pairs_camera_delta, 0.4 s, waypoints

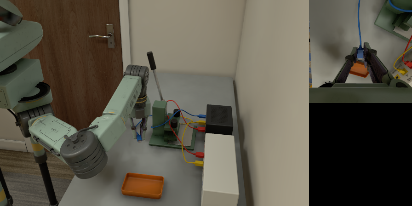R -60 117 1160, -1 86 52, 98 -10 19, 16. Base. Camera 815, -1 -86 -51

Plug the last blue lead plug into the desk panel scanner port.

position x=+69 y=+46 z=-76 rotation rx=-1.2 ry=-32.9 rz=-20.2 grip=-16
